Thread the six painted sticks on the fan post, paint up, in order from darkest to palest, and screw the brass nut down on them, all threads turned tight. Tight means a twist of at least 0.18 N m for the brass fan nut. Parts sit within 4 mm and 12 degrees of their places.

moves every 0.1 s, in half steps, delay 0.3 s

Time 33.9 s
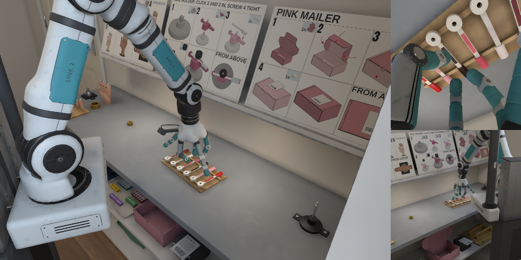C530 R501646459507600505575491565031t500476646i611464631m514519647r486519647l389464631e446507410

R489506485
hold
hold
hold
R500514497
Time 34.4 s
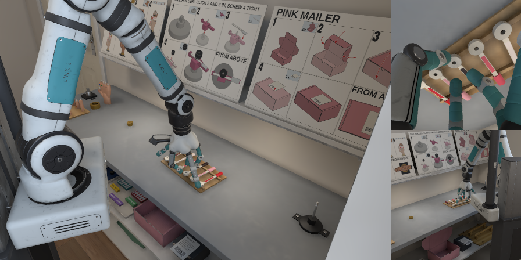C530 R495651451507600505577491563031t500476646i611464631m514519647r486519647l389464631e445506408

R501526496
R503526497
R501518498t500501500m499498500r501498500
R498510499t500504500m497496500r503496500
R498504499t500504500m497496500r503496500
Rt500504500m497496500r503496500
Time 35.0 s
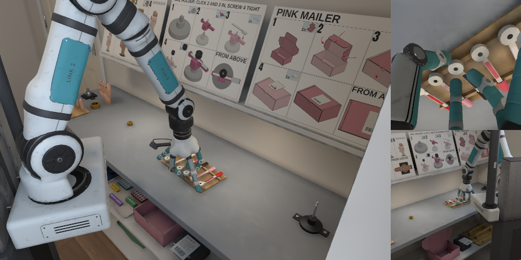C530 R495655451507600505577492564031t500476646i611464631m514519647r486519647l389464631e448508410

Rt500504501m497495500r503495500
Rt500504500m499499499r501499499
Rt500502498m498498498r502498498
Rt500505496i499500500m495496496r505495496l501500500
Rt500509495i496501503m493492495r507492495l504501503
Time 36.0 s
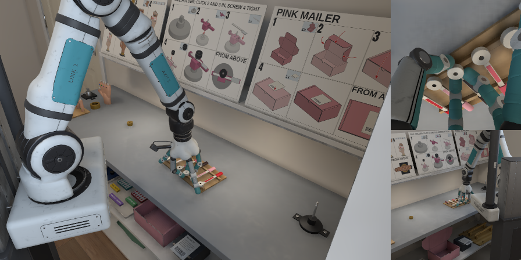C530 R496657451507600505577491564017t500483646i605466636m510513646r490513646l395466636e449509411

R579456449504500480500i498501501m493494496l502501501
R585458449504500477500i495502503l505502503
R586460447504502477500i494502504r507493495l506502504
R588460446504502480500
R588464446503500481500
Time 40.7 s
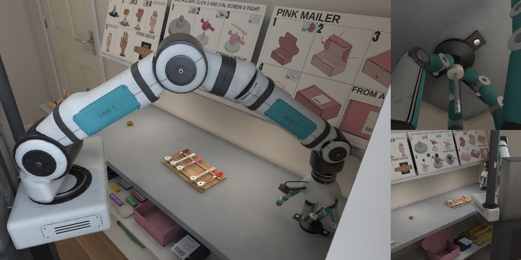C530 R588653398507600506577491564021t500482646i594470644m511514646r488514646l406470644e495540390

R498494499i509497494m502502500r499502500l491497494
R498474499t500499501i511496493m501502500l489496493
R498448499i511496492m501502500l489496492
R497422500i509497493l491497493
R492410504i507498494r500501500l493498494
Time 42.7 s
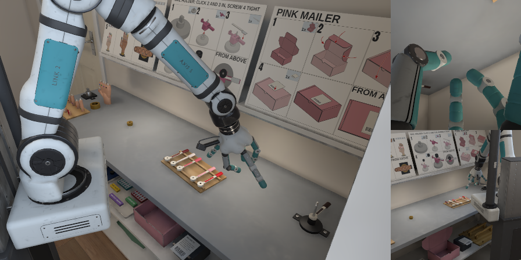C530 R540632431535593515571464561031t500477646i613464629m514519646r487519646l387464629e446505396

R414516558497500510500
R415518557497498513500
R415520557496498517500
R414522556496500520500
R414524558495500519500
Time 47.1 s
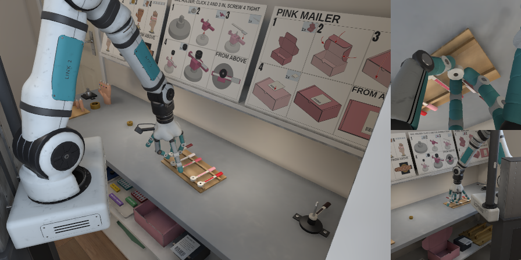C530 R483649468511599507576487564017t500485646i603466638m510513646r489515646l397467638e440507414

R587466437505500481500i498501501
R587466437504500483500i499500500l504501502
R587468437503500484500i501500499l503501502
R588470436504500485500
R589474434502502488500
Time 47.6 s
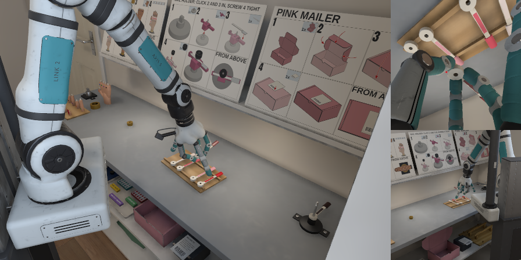C530 R507640452527595513573471562017t500485646i597469642m510513646r489515646l405469643e439504402

R591480435501502493500
R591484435
R591486435499500502500
R589490434496500505500m494494496l499500499
R589496434495500509500
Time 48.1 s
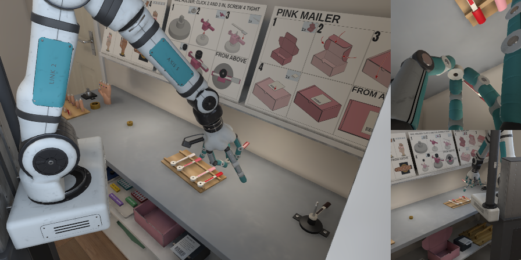C530 R529634438535592516570463561017t500485646i595469643m510513646r489515646l407470644e442504397

R591498435495500512500
R593502437496500515500l502500501
R591504435494500516500
R592504434493500518500
R591504435493500518500
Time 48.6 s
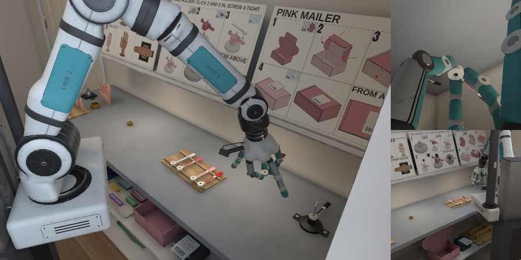C530 R557632419527595513573471562017t500485646i595469643m510513646r489515646l407470643e459509395

R588504438493500515500
R579504444494502513500
R555508460495502509500
R529512478496500505500
R511506493
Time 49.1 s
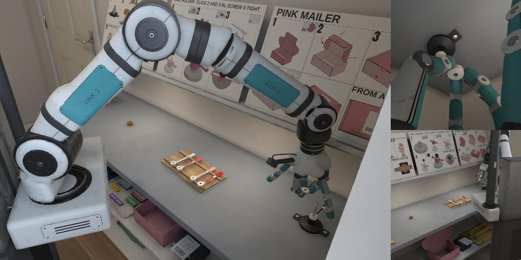C530 R580634404512599508576486564017t500485646i595469643m510513646r489515646l409470645e482525391

R501500498500500500500
hold
hold
hold
hold
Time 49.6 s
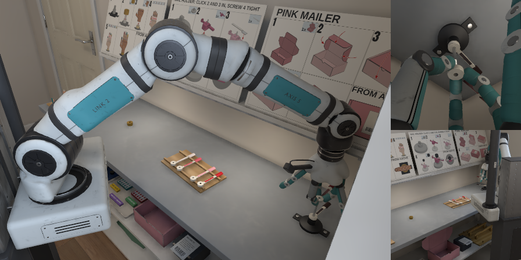C530 R588636398506600506577492564017t500485646i595469643m510513646r489515646l409470645e490534390

hold
R499498502
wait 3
R495502496
R493506496
R494508498t500509495m493495496r507492494
R498512499
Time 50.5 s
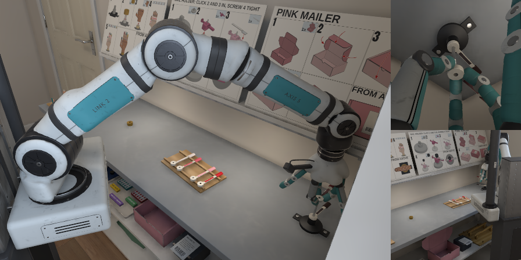C530 R588636398507600505577491564017t500485646i595469643m510513646r489515646l409470645e490534390

R498524499
R498534499
R497540500
R497542500
R498534499
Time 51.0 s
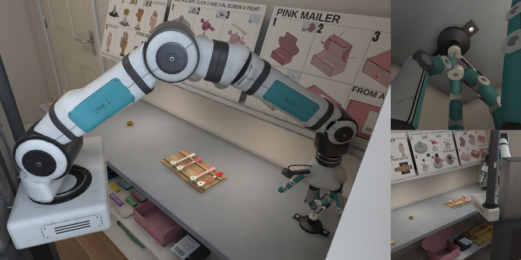C530 R587640398506600506577491564017t500485646i595469643m510514646r489514646l409470645e491535390

R498524499t500507496i504499498m495496497r505494496
R498512499t500502499i501499499m498498499r502498499
R497506500t500499500i499500500m501500500r500501500
Rm500501500
Rt500499500m500501500r500501500
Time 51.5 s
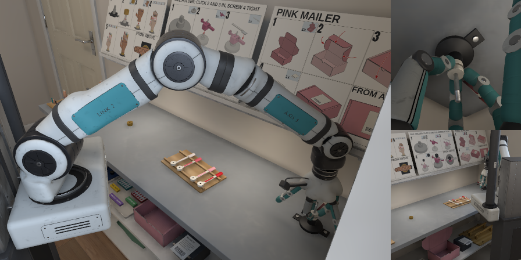C530 R587650398506600506577492564018t500485646i596469643m510514646r489515646l409470645e494539390

R498498499i501500500m500501500
Rt500496500i504499498m502503500r498503500l496499498
Rt500495500m503504500r497504500
Ri503499498m502503500l495498497
R498494499t500497500i506498495r499501500l489497493
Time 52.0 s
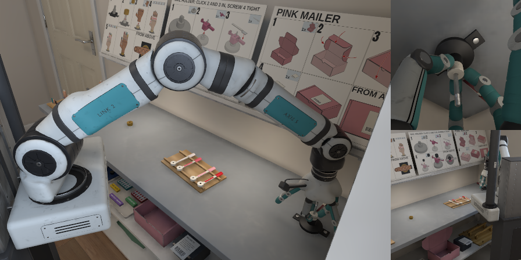C530 R587651398506600506577491564022t500483646i595469643m511515647r488516646l409470645e494539390

R498474499i511496492l486496490
R498448499i508497494r501499500
R496422502i507498495l491497493
R488414505501500496500l494498495
R462438517502500488500i504499497
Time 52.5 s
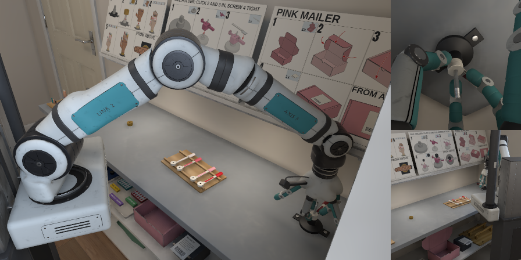C530 R587647398506600506577492564031t500477646i603467638m513519647r486519646l395466636e493538390

R432472531503500481500
R414488540504500477500i504499496
R406490544503502474500i505498496
R400494547505502475500
R400498547504500480500
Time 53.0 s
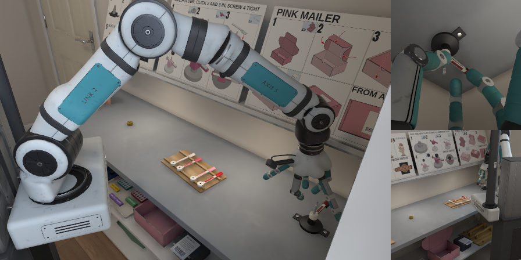C530 R577633403517598507575482563030t500477646i609465633m513519647r486519646l387464630e480523391

R402502545502500486500l500500499
R405506545502500491500
R405512545500500500500l499499499
R406518544499500507500l498499498
R409524543498498514500l496499496
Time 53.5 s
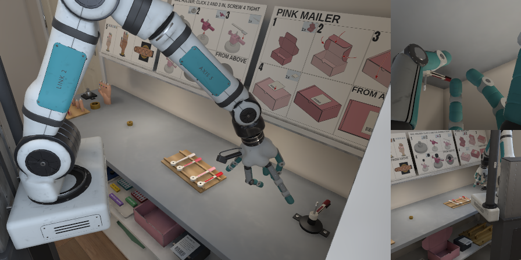C530 R551632415536593510571466562030t500477646i612464630m513519647r486519646l389464631e455508393

R409528543499498520500l498500498
R409530543498500524500
R411532543498500527500
R420534540498500527500
R430536533498498524500
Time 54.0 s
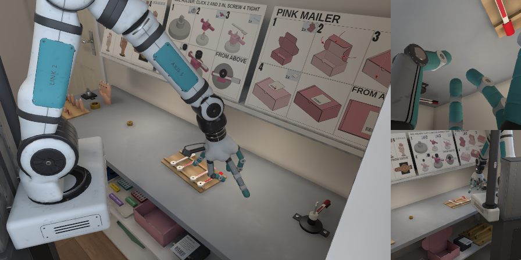C530 R526638428526596508574474563030t500477646i612464630m513519647r486519646l387464629e445504396

R451536524499498517500
R477534512
R493524502500500503500
R498510499
hold
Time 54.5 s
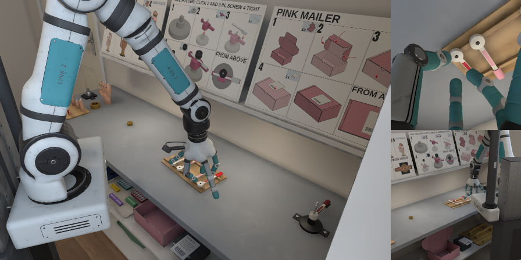C530 R507648437508600505577491564030t500477646i612464630m513519647r486519646l387464629e447506401

hold
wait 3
R501498496
hold
hold
R498500499
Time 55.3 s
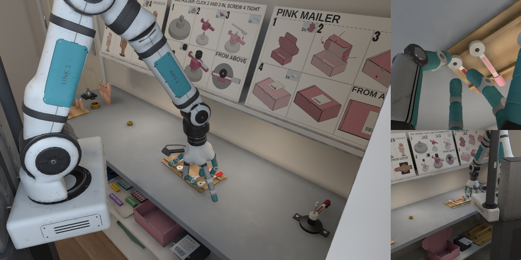C530 R507651437507600505577491564030t500477646i612464630m513519647r486519646l387464629e450507403

R498512499
R501522498
R501524498
R501518498t500501500m499499500r501499500
R500510497t500505500m497496500r502497500
R498506499
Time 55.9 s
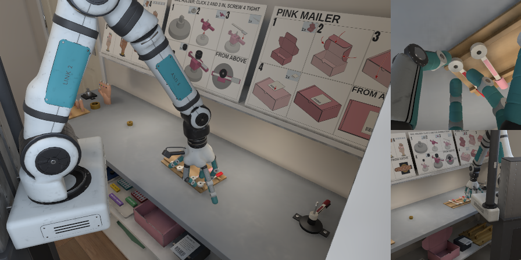C530 R507653437507600505577491563030t500477646i612464630m513519647r486519646l387464629e452508404

Rt500505500m497496500r503496500
Rt500505500m497496500
Rt500503500m497495500r500501500
Rt500503498m498497498r502498498l501500501
Rt500506495i498501502m496495495r504494496l506501505
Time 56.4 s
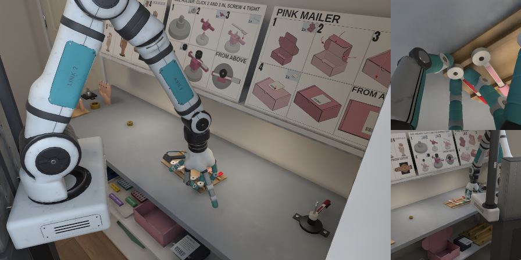C530 R508657437507600505577491563023t500481646i612464630m511515647r488516646l387464629e455509406

R500498497t500507496i494502505
R500494497i492503507m496495497r505494497l506502505
R502476494m496496498l506502505
R509458489501500496500i494502505l506502505
R535452477502500488500m495496497l506502504
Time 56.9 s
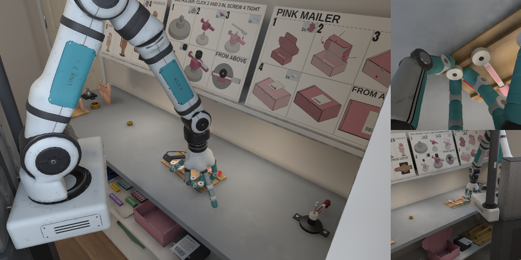C530 R508657437507600505577491563018t500484645i609464632m510513646r489515646l391464632e454509406

R561452465503500481500l506502504
R577452458504500477500l506502504
R581454456503500474500t500507496i499500501r505493496l507502504
R584456456502500476500t500508496m494494496r506493496l507502504
R584458456502502479500t500509495r507492495
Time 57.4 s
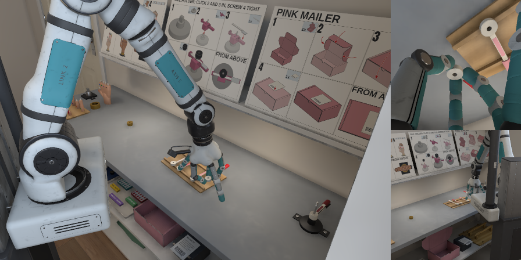C530 R516647433515599507576484563018t500484646i601467639m510513646r489515646l400467639e449506400

R586462454503502481500l504502502
R586470454502500488500m493494496
R588476454
R590482453499500502500
R592490452498500509500
